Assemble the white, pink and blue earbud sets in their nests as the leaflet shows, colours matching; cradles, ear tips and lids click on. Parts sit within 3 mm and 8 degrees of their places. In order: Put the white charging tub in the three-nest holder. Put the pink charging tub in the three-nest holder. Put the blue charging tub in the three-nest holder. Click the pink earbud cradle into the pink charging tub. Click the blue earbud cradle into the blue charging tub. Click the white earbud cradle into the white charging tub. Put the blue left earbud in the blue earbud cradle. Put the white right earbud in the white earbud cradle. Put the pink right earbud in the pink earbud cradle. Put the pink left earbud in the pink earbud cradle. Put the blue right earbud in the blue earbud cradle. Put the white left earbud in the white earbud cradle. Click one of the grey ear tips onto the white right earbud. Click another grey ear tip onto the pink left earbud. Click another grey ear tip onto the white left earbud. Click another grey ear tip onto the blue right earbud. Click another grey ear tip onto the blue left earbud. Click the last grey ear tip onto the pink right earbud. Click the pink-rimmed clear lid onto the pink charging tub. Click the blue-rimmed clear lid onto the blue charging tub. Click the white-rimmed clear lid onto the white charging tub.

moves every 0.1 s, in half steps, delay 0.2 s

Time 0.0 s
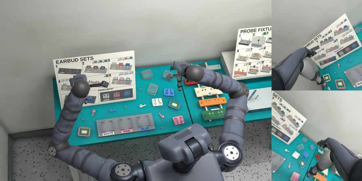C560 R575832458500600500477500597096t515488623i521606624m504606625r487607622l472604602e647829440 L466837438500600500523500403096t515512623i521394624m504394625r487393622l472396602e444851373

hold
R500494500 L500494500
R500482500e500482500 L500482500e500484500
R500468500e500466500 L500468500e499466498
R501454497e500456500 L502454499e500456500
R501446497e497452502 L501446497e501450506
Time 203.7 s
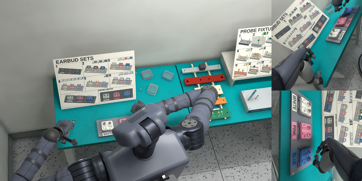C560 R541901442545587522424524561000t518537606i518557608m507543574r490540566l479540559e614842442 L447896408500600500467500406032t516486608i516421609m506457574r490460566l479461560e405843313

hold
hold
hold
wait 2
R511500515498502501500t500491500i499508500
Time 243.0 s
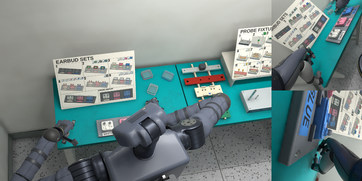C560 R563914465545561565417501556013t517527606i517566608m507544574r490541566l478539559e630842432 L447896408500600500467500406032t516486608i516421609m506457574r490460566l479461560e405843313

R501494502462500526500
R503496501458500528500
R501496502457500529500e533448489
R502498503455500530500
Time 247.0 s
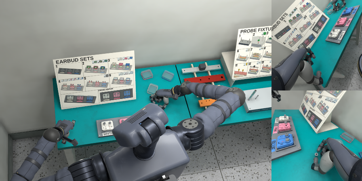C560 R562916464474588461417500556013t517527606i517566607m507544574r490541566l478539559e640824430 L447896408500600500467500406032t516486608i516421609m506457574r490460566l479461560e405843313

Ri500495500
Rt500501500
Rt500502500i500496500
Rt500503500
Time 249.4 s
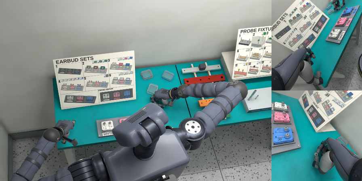C560 R563916465490598485417501556002t517534606i518557608m507544571r490541563l479539557e639814433 L447896408500600500467500406032t516486608i516421609m506457574r490460566l479461560e405843313

R498500497509498492500
R498500501513498490500
R503500501520500487500
R503498501529500482500e518540471
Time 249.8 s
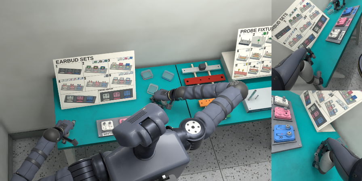C560 R563916465496600493417501555002t517534606i518557608m507544571r490541563l479539557e641816431 L447896408500600500467500406032t516486608i516421609m506457574r490460566l479461560e405843313

R501498502536502478500
R501500502542500472500
R497498504545500470500
R497500502543500474500
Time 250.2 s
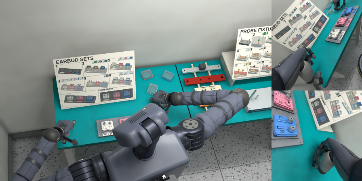C560 R564915466510599514417501556002t517534606i518557608m507544571r490541563l479539557e643822427 L447896408500600500467500406032t516486608i516421609m506457574r490460566l479461560e405843313

R499502498534500479500
R500502500523500485500
R500502500515498489500
R500502500
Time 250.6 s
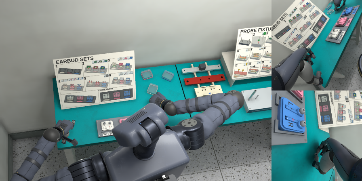C560 R564915467527588540418500557002t517534606i518557608m507544571r490541563l479539557e640829428 L447896408500600500467500406032t516486608i516421609m506457574r490460566l479461560e405843313

R499504498
hold
hold
hold
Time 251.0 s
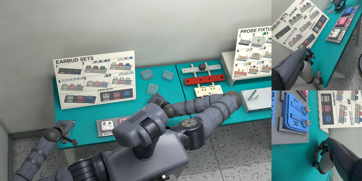C560 R564915467530585544417500556002t517534606i518557608m507544571r490541563l479539557e639831429 L447896408500600500467500406032t516486608i516421609m506457574r490460566l479461560e405843313

hold
R500500500
Rt500499500i500501500
Rt500497500i500503500
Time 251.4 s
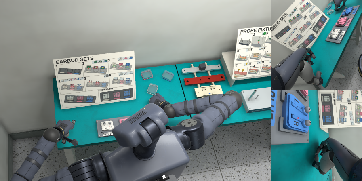C560 R564915467530585544417500556002t517534606i518558608m507544571r490541563l479539557e639831429 L447896408500600500467500406032t516486608i516421609m506457574r490460566l479461560e405843313

Rt500496500i500504500
Rt500495501i499504500
Rt500498500i499504500m500500501r500500501l500500501
Ri499503500
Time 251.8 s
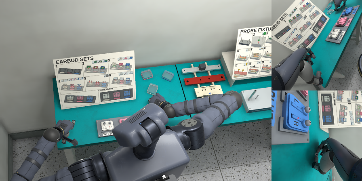C560 R564915467530585544417500556008t517530606i518561608m507544571r490541563l479539557e639831429 L447896408500600500467500406032t516486608i516421609m506457574r490460566l479461560e405843313

Rm500500502
Ri500501500r500500501l500500501
Rm500500502r500500501
Rr500500501
hold
Rl501500501
Rr500500501
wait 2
R501498502495500503500
R501496502489500509500
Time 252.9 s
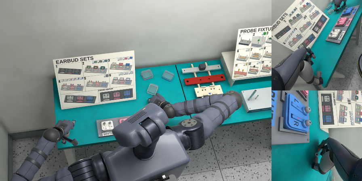C560 R564915467530585544417500556010t517529606i518565608m507544574r490541566l479539560e639831429 L447896408500600500467500406032t516486608i516421609m506457574r490460566l479461560e405843313

R501496502477500515500
R503498501466500521500
R503500501458500528500
R501500502455500530500
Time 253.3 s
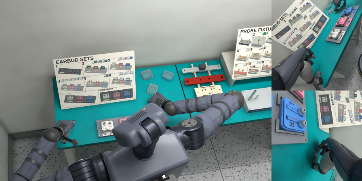C560 R564915467525590535417501556010t517529606i518565608m507544574r490541566l479539560e641828428 L447896408500600500467500406032t516486608i516421609m506457574r490460566l479461560e405843313

R500498504462502526500
R499498503472502520500e497472511
R500500500475500516500
R500500500477500515500
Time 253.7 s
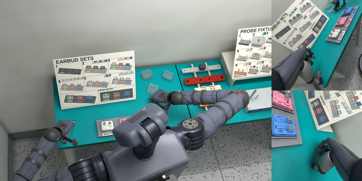C560 R564915466503600504417501556010t517529606i518565608m507544574r490541566l479539560e643820428 L447896408500600500467500406032t516486608i516421609m506457574r490460566l479461560e405843313

R501502497480500513500e490482515
R500500500484500512500
R502502503484502509500
R501500502484500509500
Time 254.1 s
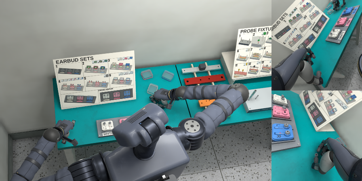C560 R563916466493599488417500556010t517529606i518565608m507544574r490541566l479539560e641815431 L447896408500600500467500406032t516486608i516421609m506457574r490460566l479461560e405843313

R499500498485500511500
R501500497485500511500
R500502500480500513500
R501502502475500516500
